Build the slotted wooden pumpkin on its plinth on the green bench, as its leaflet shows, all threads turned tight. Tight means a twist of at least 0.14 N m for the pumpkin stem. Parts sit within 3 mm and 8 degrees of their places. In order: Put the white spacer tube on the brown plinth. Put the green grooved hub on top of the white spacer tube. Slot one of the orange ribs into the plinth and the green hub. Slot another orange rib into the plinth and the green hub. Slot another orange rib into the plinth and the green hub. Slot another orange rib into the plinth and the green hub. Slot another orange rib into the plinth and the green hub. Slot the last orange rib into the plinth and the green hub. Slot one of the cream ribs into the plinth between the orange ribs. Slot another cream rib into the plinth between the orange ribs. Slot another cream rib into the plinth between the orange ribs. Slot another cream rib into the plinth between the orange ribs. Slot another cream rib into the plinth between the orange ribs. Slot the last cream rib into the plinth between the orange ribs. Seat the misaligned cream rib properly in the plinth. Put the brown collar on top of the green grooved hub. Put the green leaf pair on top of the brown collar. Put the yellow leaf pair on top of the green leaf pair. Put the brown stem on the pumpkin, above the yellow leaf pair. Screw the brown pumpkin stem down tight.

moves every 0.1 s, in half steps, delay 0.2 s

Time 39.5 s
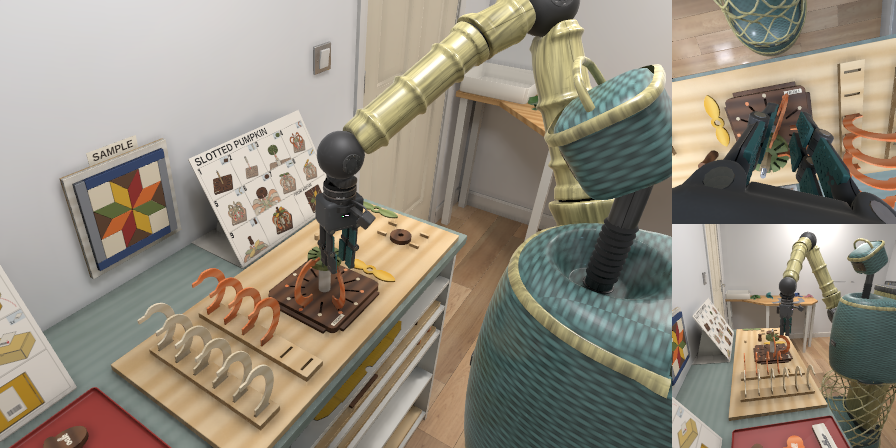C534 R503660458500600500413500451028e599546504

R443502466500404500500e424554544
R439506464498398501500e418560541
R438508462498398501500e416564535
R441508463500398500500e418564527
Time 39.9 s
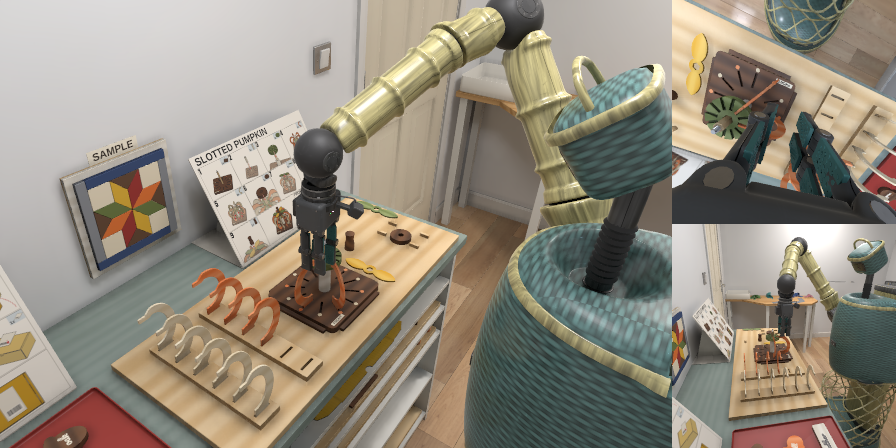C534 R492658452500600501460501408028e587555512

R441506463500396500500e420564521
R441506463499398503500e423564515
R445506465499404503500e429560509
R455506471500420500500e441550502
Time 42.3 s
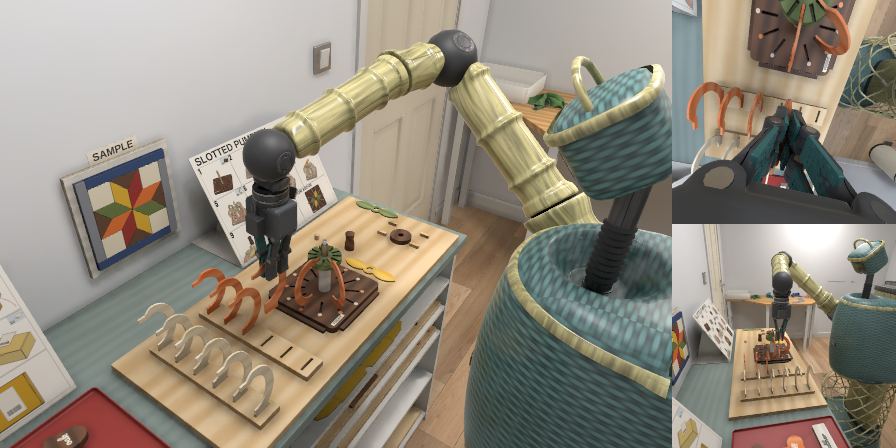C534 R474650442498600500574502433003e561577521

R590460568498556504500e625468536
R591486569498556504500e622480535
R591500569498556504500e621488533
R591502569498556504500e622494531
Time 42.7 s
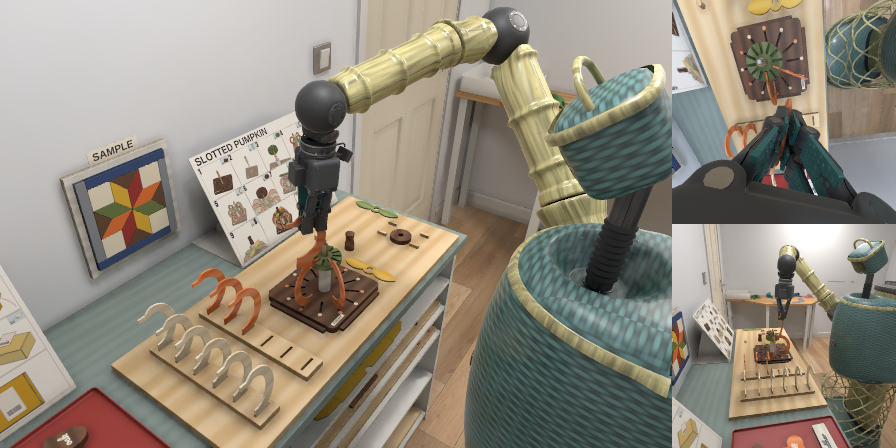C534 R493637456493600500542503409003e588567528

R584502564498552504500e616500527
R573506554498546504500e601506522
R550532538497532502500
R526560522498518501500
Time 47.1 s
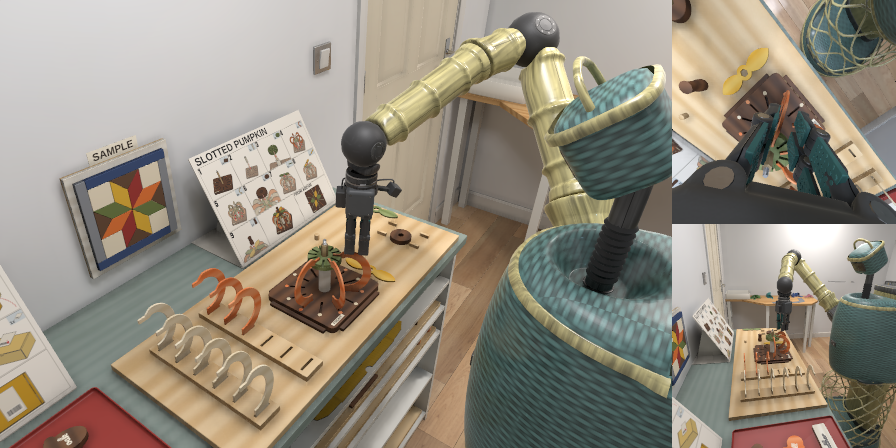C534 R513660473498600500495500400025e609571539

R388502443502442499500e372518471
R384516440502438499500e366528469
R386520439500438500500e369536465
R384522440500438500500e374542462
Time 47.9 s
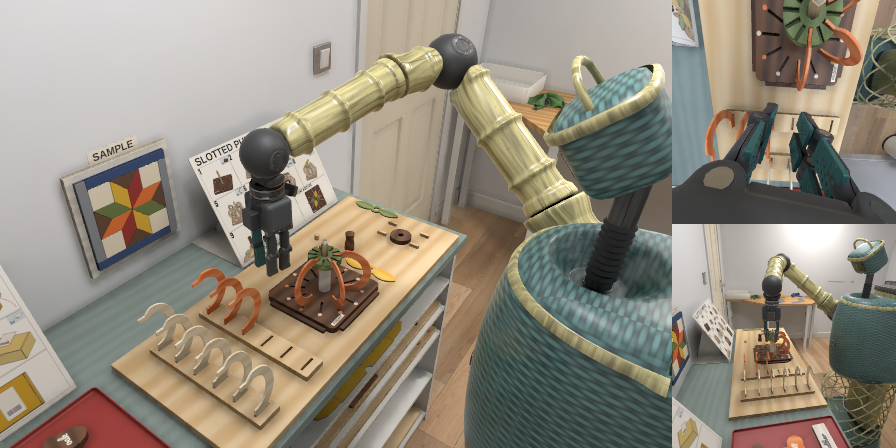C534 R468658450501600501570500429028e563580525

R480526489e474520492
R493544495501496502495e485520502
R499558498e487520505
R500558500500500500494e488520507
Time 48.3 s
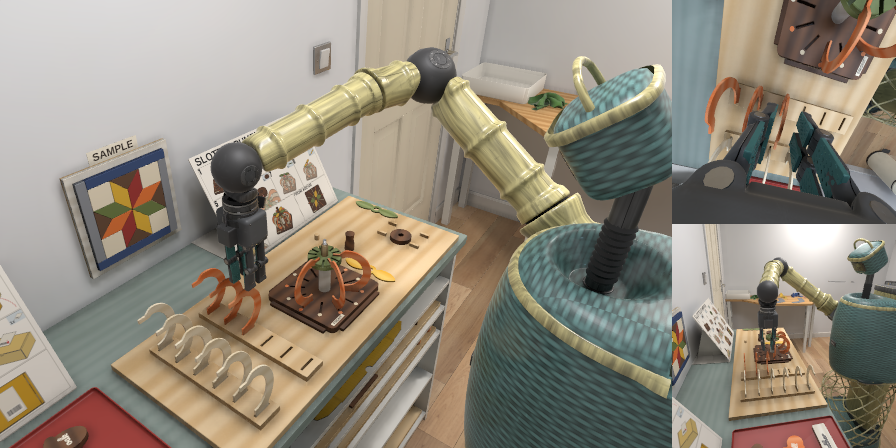C534 R459663445500600500581500442027e551586520

R500542500e491514505
R502524499498500501482e495508503
R502510499e499504503
Re500502500
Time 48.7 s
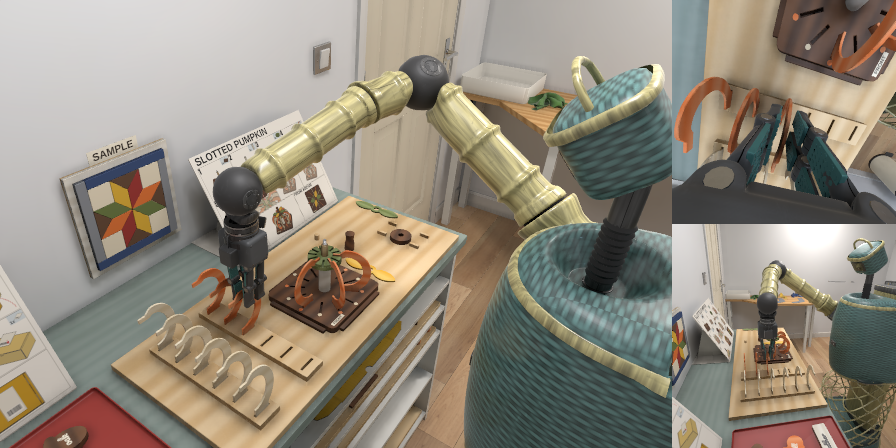C534 R458674445500600500581500442015e548590521

hold
hold
hold
R500488500
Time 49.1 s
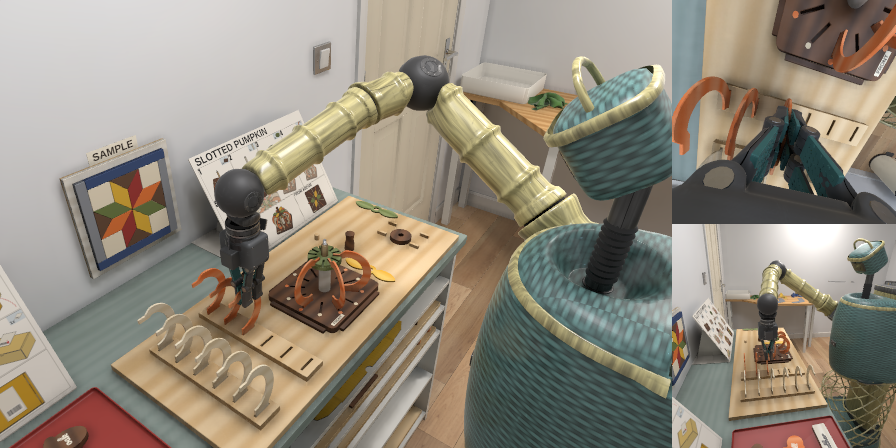C534 R459674445500600500581500442003e548590521

R500472500
R501440502e514480496
R505412504e524470498
R518398515e539464507
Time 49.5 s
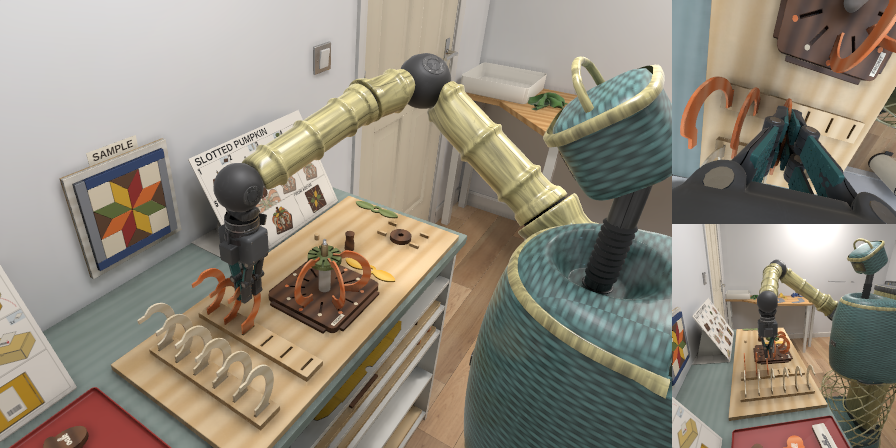C534 R459670445500600500581500442003e549589521

R534396531498500501500e556464521
R550396550497500502500e577468536
R565400564497500502500e590476547
R574420570497500502500e595486556
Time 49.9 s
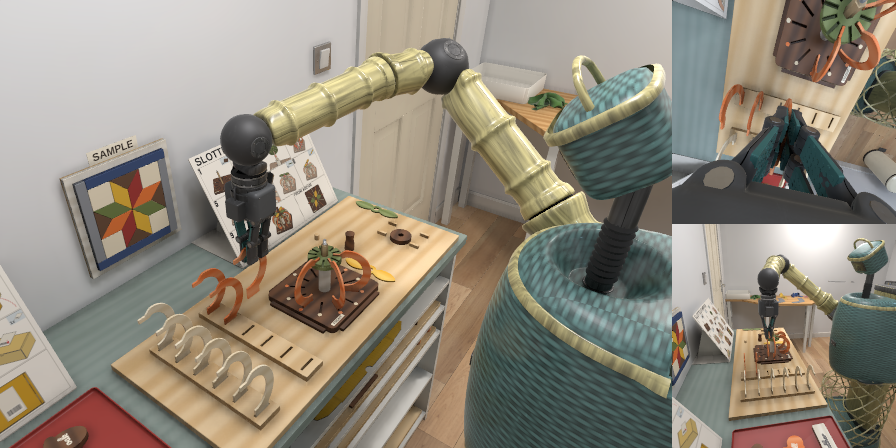C534 R464648450499600499581501442003e558582523

R575446572496500500500e592498558
R573472573496500500500e591510560
R575492572497500502500e591520560
R577500573497500502500e594526558
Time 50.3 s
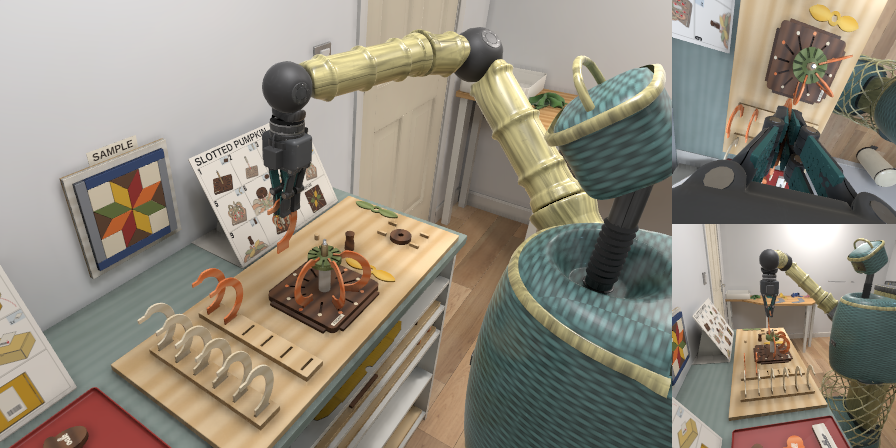C534 R480632466496600496581501442003e578578535

R576502574496500500500e594530554
R574504571496500500500e592534551
R570512568497500502500e590538547
R558532556497500502500e573542541
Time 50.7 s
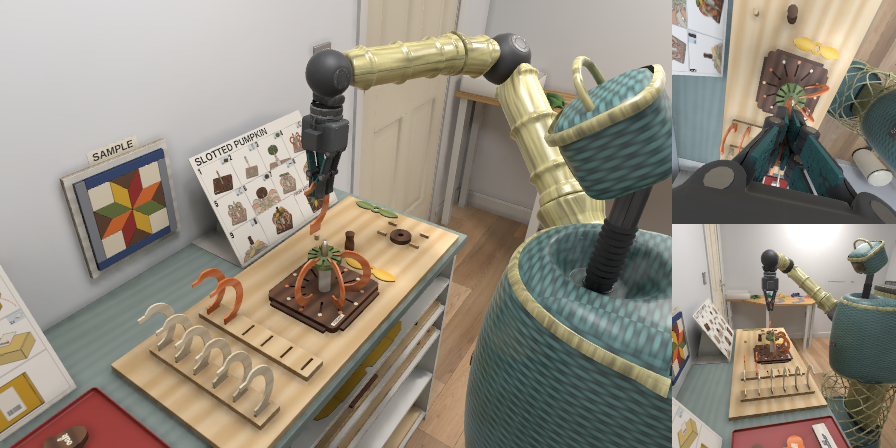C534 R497632482494600492581500442003e599584547

R543556542e553544536
R524574525e530540527
R511582510e509534520
R503584501500500500500e500530516
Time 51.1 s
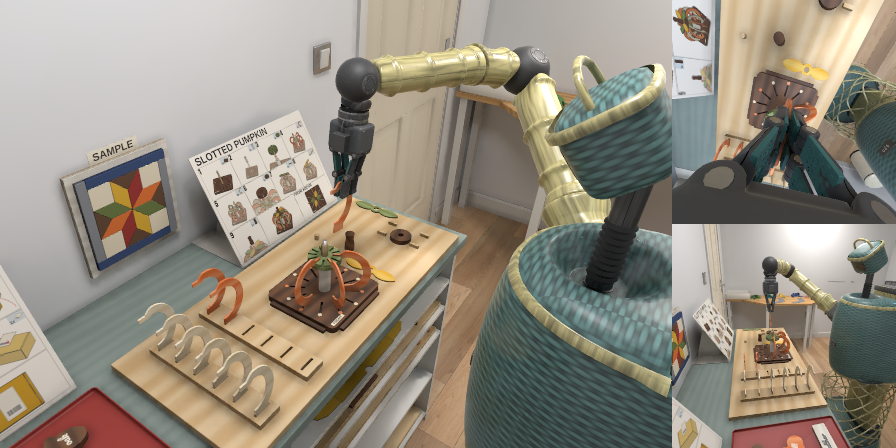C534 R508641493492599490581500442003e616593557

R502582499e495528515
R500578500e495530515
R500568500e493526511
R502548499
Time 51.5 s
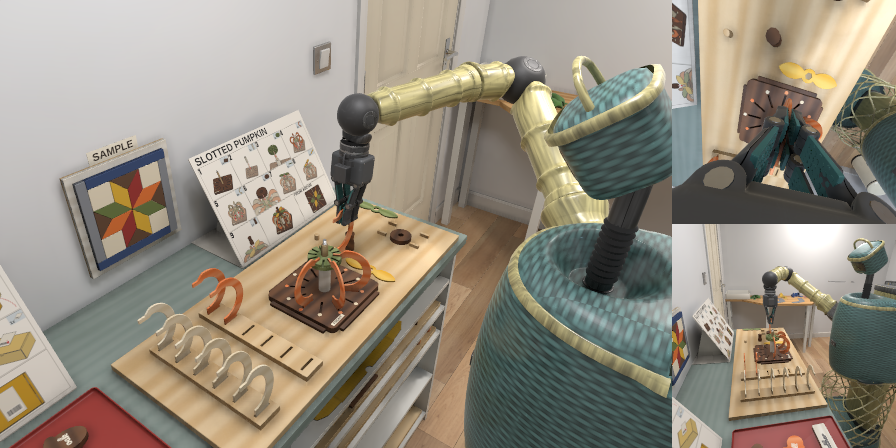C534 R509660494493599490581500442003e616600561

R500524500
R499510498
R499504498
hold
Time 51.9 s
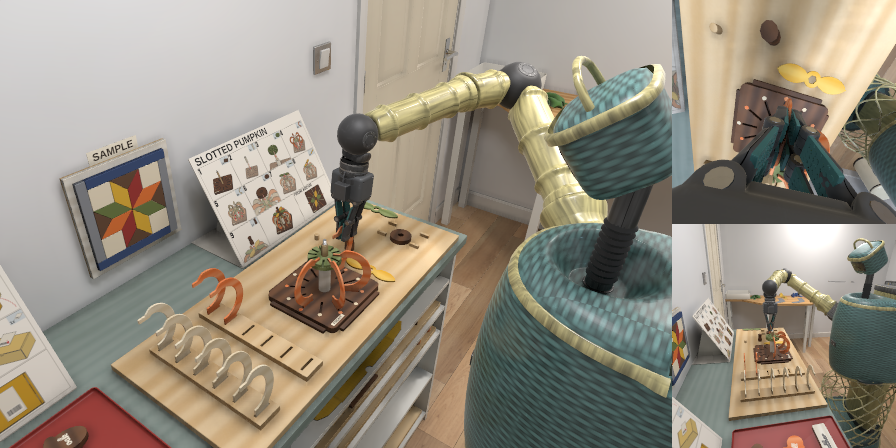C534 R509669494493599490581500442003e615604563

hold
R502506499
R501512497
R501512497
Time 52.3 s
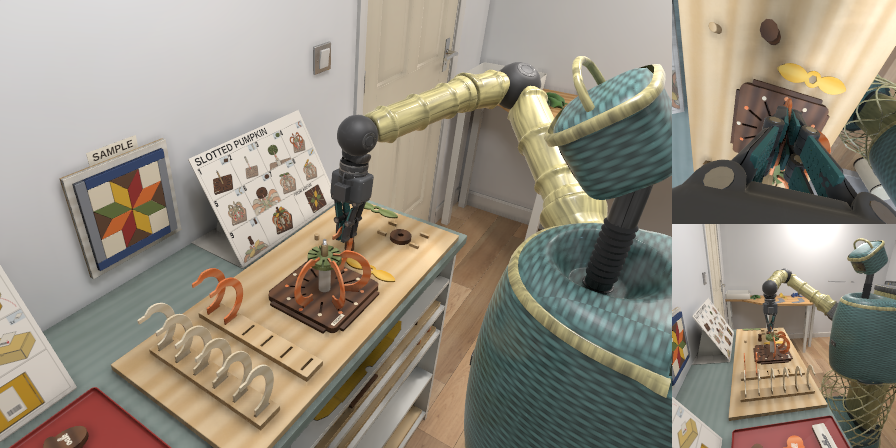C534 R509669494493599490581500442003e615604563

R502510499
R501506502
R501504502502500499500
R499504498505500497500
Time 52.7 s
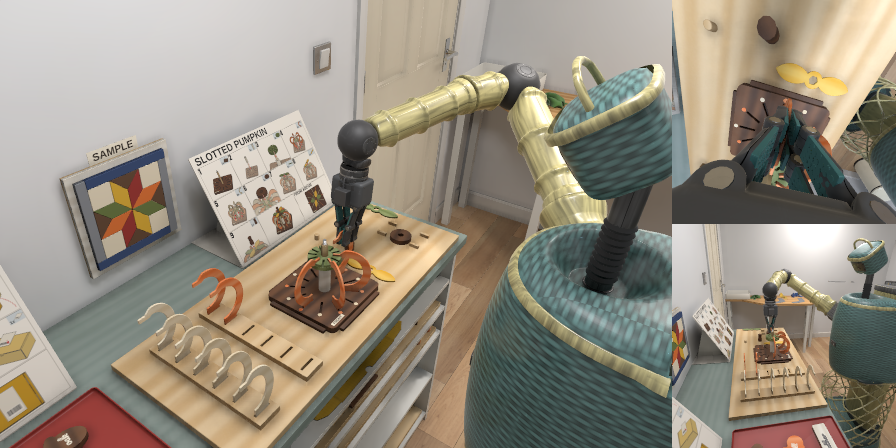C534 R509672494493599490581500442003e615605563

R496504493509500495500
R492506491511500491500
R491510489511500491500
R494510490509500495500
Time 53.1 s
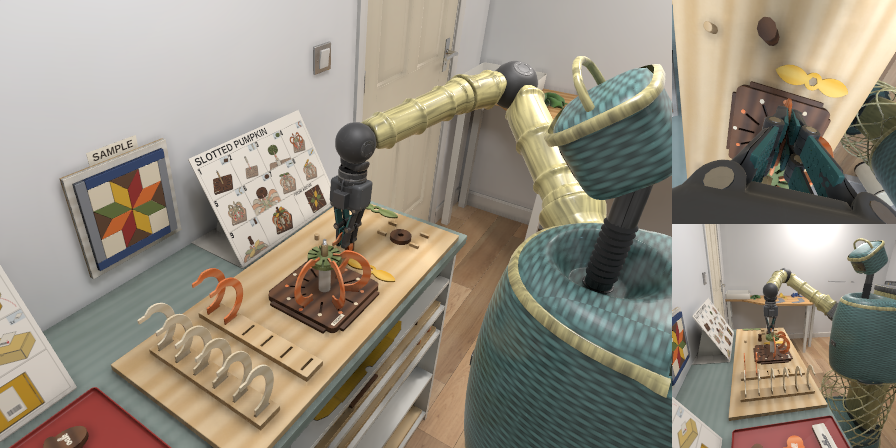C534 R509673493495600494581500442003e613603562

R496504493505500497500
R498502497
hold
R501502497500500500500
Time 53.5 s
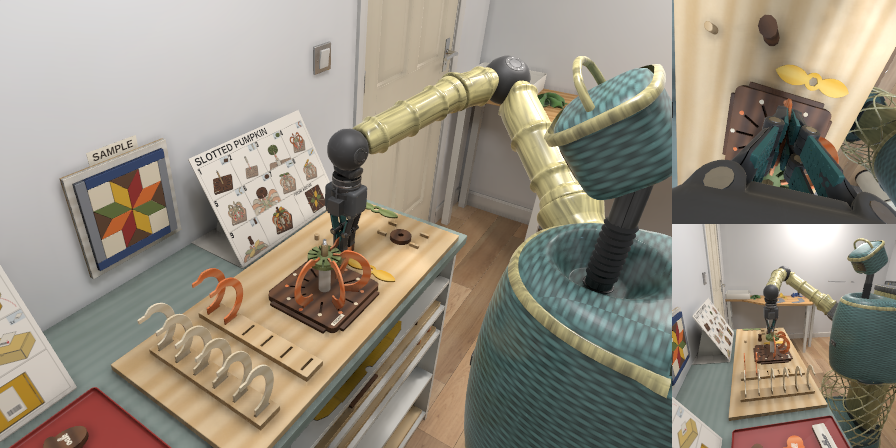C534 R508674491499600500581500442003e606599559

hold
R499502498500500500510
R500502500500498500508
Re500510504
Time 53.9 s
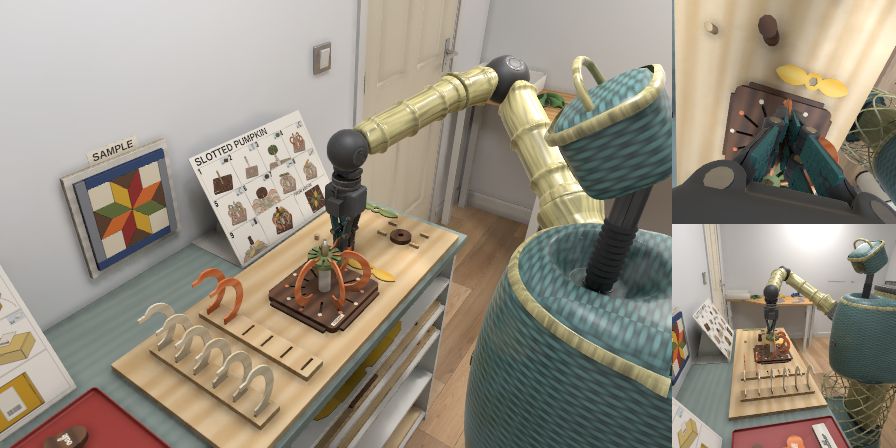C534 R508674491500600500581501442003e606599558

hold
R499500498
hold
hold
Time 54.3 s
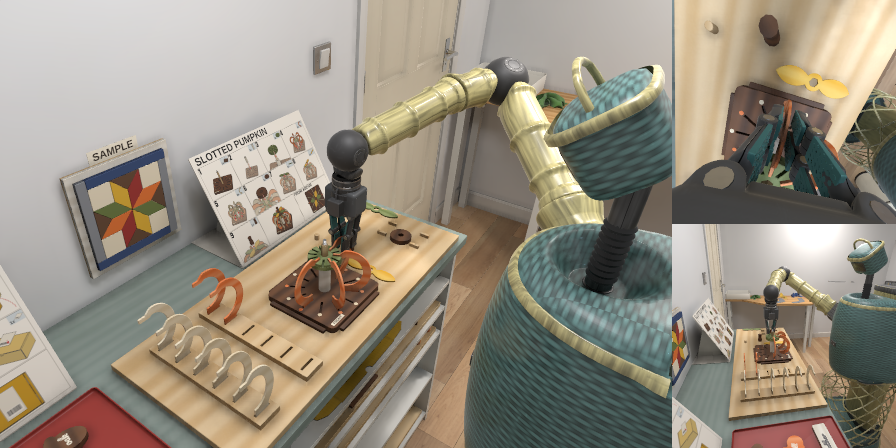C534 R508674491499600500582501442014e606600559

hold
R500468500
R496434498500500500510
R483408487e496464481
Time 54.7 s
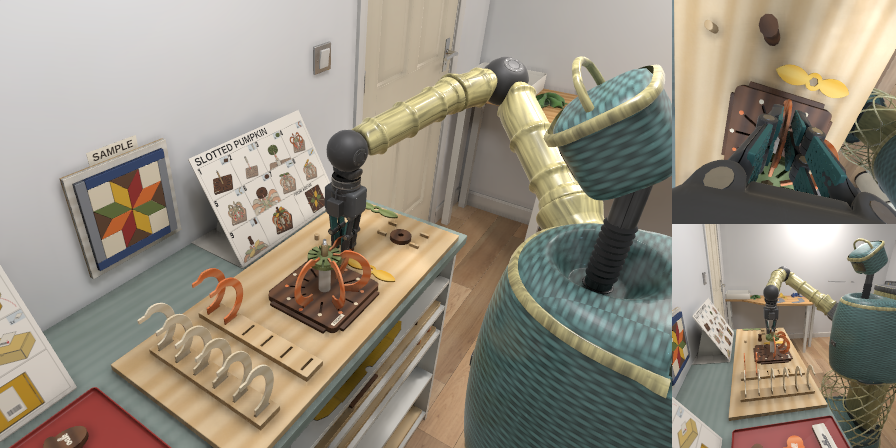C534 R508674491500600500582500442014e605600559

R464404475499502498513e472460472
R431436457e433462460
R404478438500500500500e395472450
R388506427e376480443
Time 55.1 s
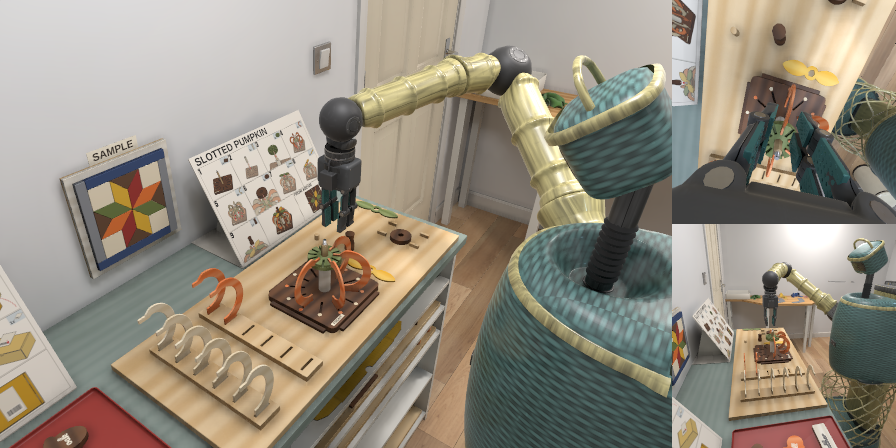C534 R502655488500600500581500442028e604592555

R383516422e373488437
R383518422501500502500e375498432
R383520422e379504427
R386520423501500502500e387510425
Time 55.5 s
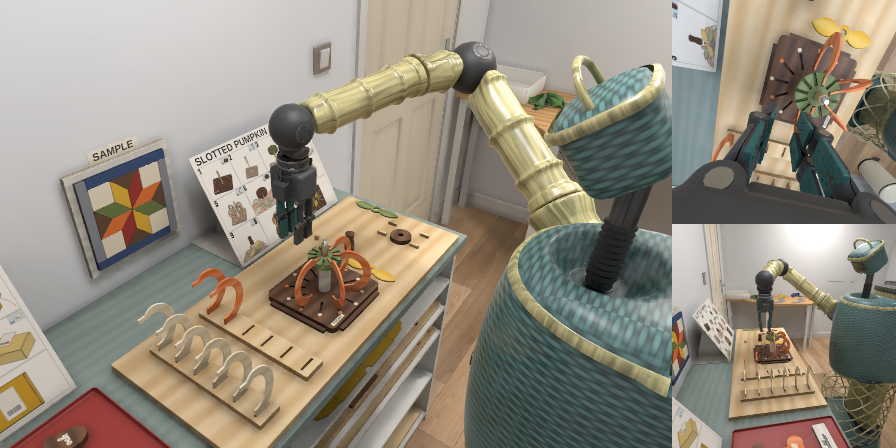C534 R478655472500600500581500442028e579588542

R391518429e397514426
R414514444e421514440
R443514462
R473524481
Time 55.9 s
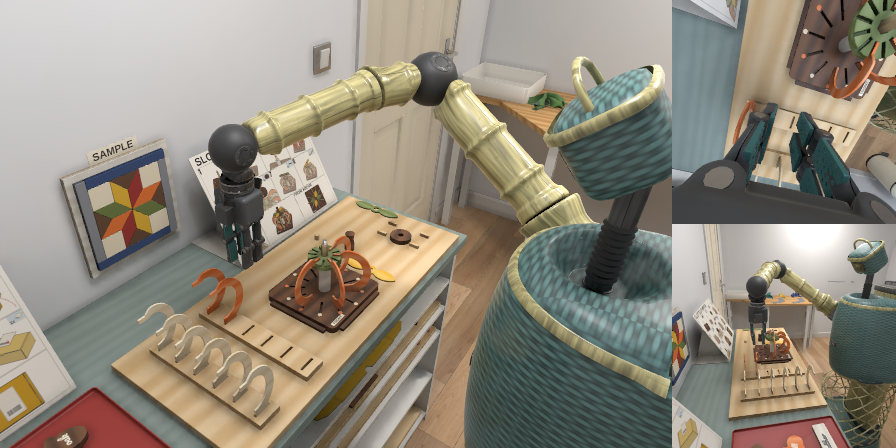C534 R454659456501600501581500442028e554589526

R490538494499500503495
R498554501e490524511
R500562500500500500492e488528512
R500548500
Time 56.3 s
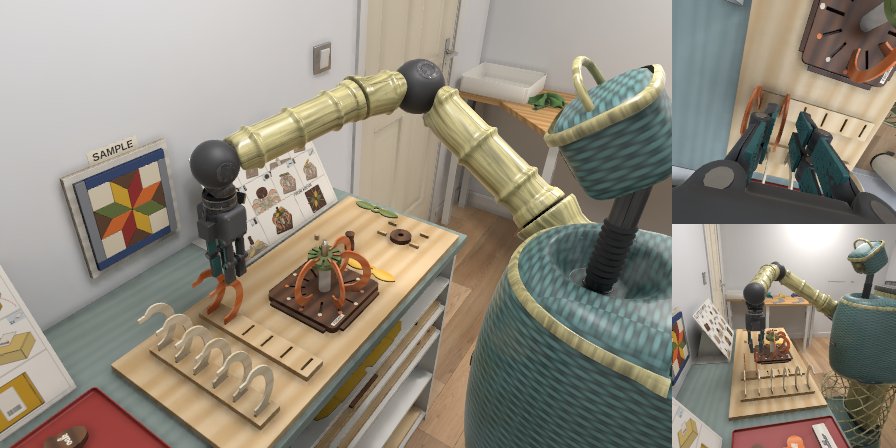C534 R448665452500600500581500442023e546592520

R502528499500500500482
R502510499
hold
hold
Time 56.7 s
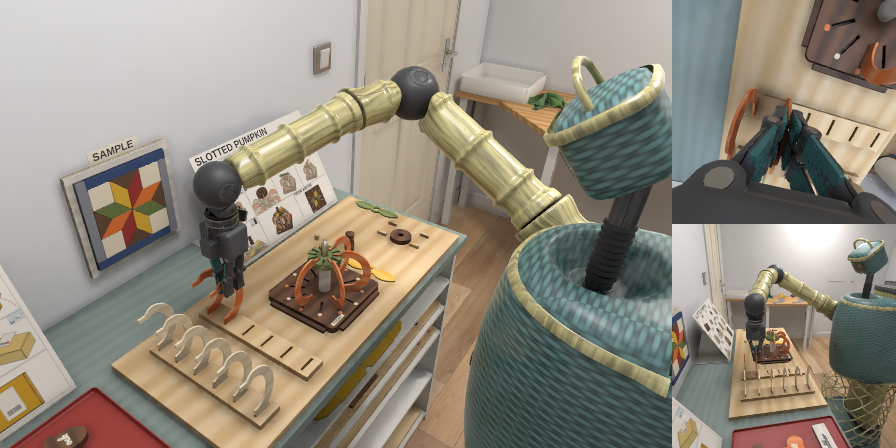C534 R448674452500600501582500442003e544596522

hold
hold
R500490500
R501476502
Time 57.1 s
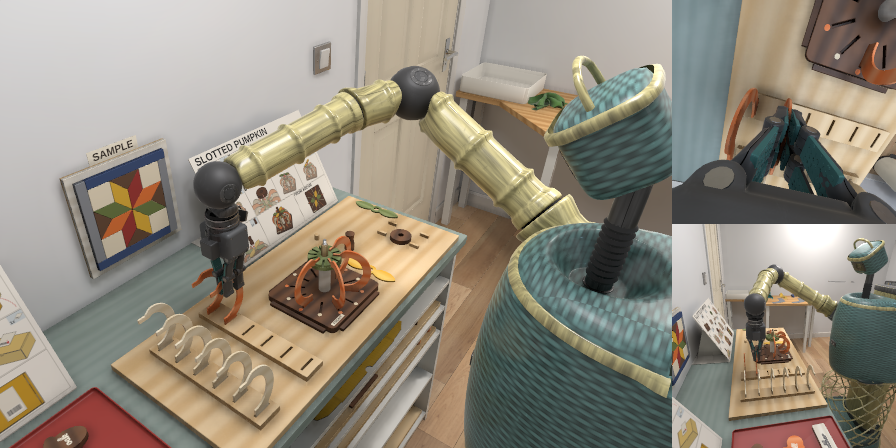C534 R448674452500600501582500442003e544596522

R507460508500496500500
R517456518498486501500e523494519
R540470544496468500500e544510551
R565486571494452497500e564524578
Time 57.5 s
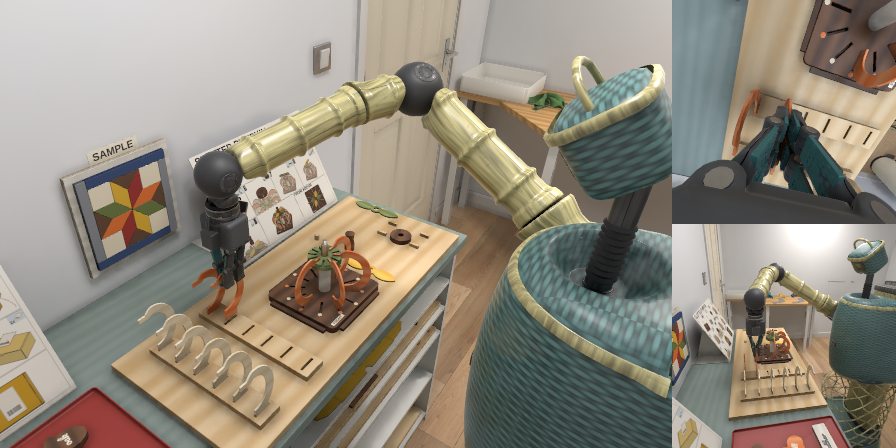C534 R449668454500600501583500444003e546594522

R581496587494440497500e580536593
R584504592492436498500e588544595
R585506594492434498500e594548589
R585508594493434500500e596550581
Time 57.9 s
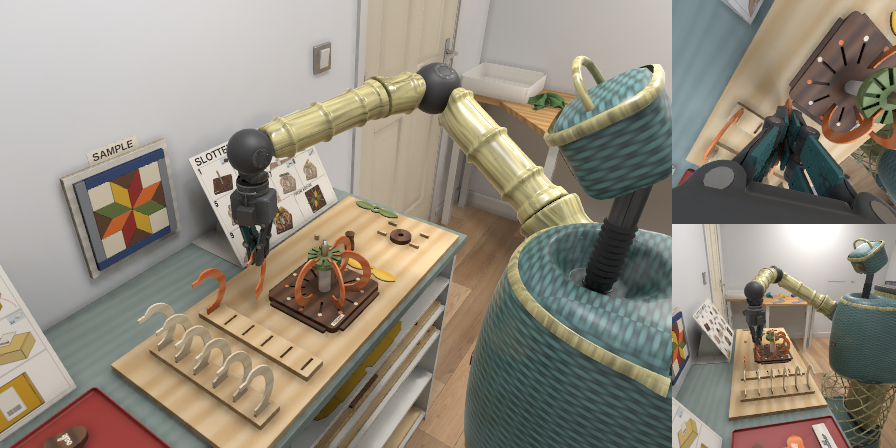C534 R464665470501600496598498480003e559598537

R583508591491436501500e595550572
R575508581491444501500e585548559
R551510556496460500500e560536539
R526510529499478498500
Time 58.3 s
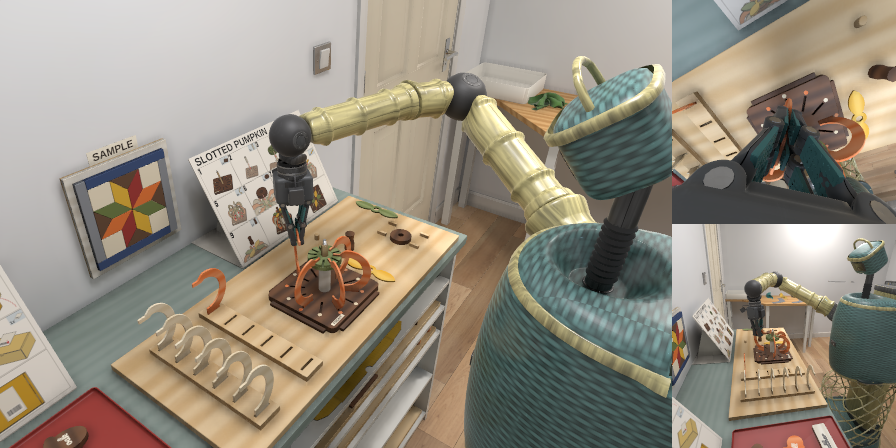C534 R482667490503599491596499528003e580609555

R509508508
R502504499500498500500
R500502500
hold
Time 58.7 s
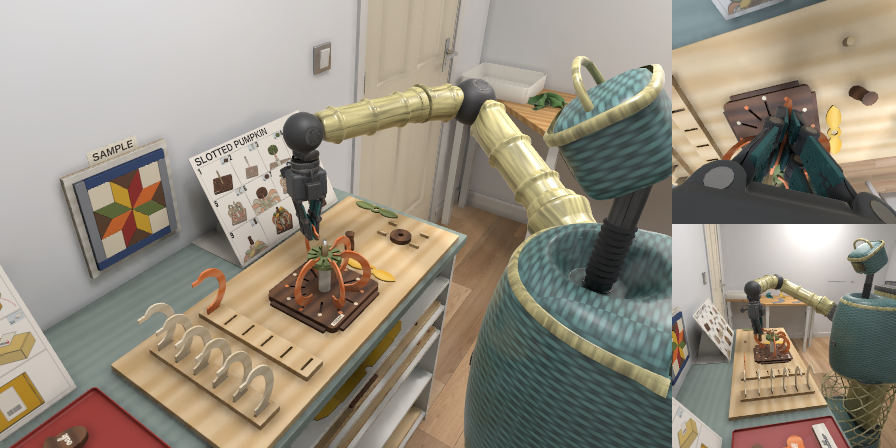C534 R487669495505599490591500541003e589614561

hold
hold
hold
R500506500
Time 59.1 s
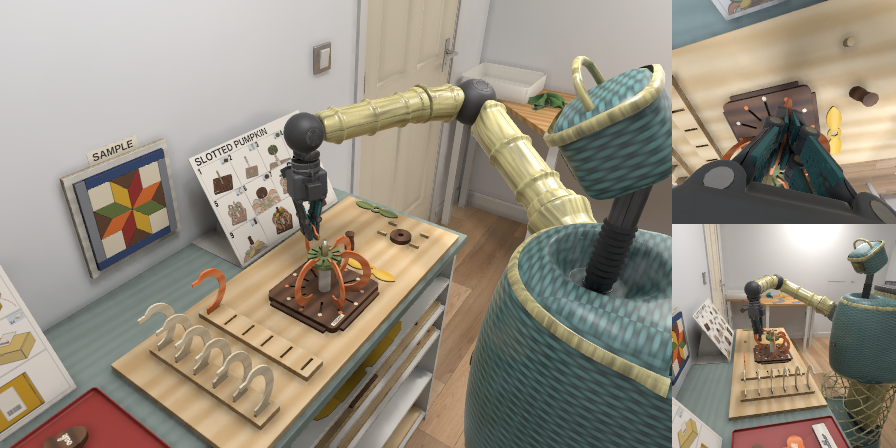C534 R487669496505599489591500541003e589614561

R502510499
R502512499
R500512500
R498508501
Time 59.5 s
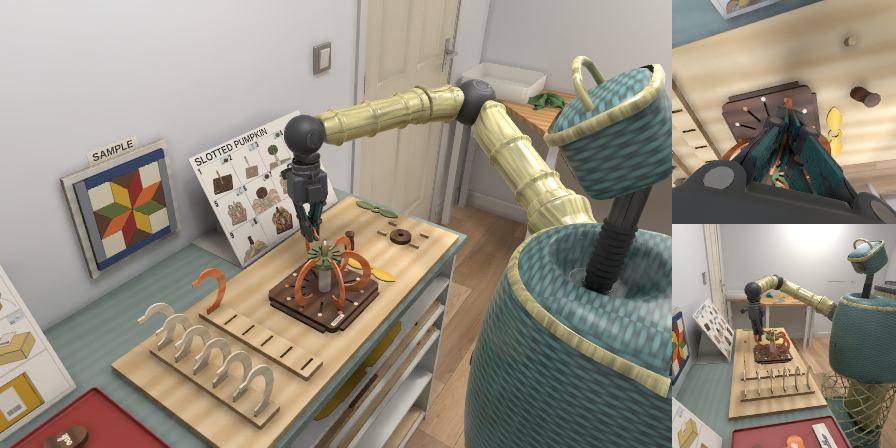C534 R488670496505599489591500541003e589615561

R498502501503500501500
R501502497505500501500
R503504494509500504500
R504506491512500505500
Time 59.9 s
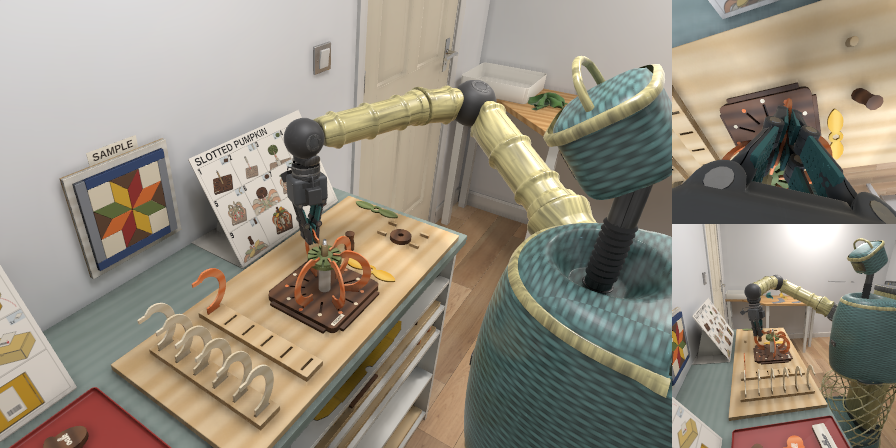C534 R487672496504599490591500541003e589615561

R505508488512500505500
R505508488509498504500
R503506494506500503500
R502504496
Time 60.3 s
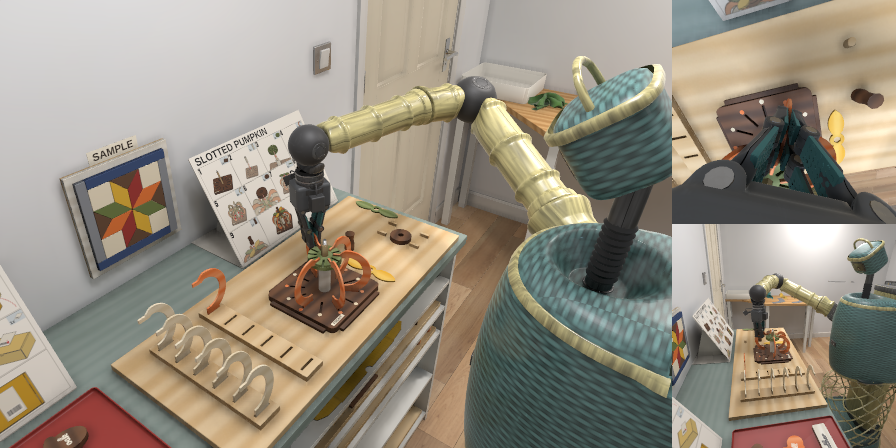C534 R488674494501600499591500542003e589613560

hold
hold
R500504500499500498510
R500504500499500498508
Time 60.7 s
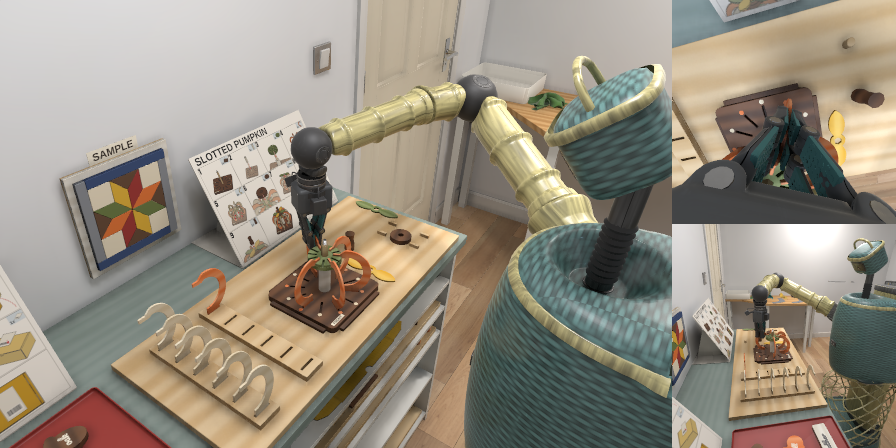C534 R489674493500600501591500542003e589611560

hold
hold
hold
R499502498
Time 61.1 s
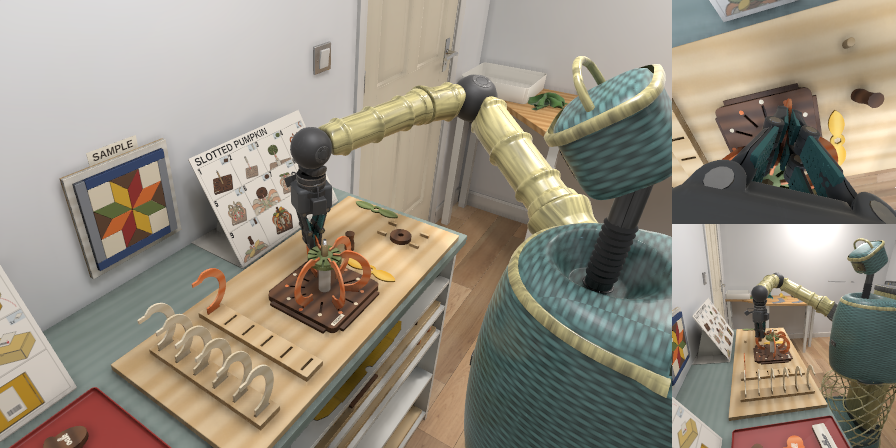C534 R489674493500600501591500542003e589611560

hold
hold
hold
hold
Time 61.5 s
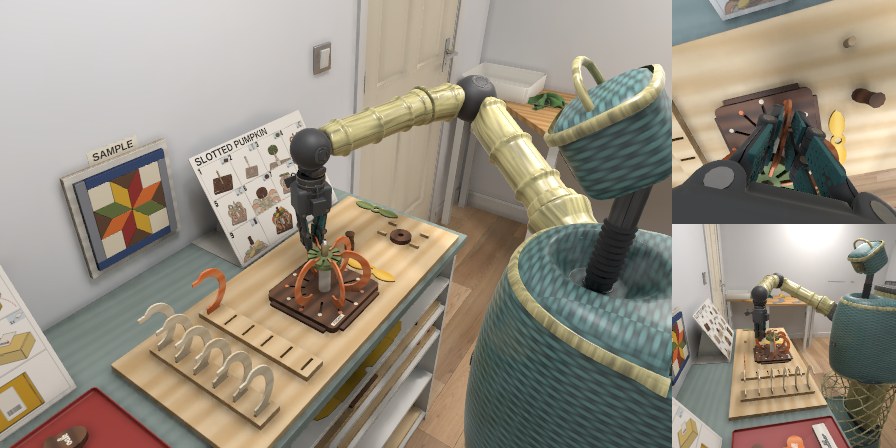C534 R489674493500600501591500542014e588612560

R499464498e503492498
R495424496500502500511e504474491
R476394482500514500500e484450472
R448388466500530500512e456436452
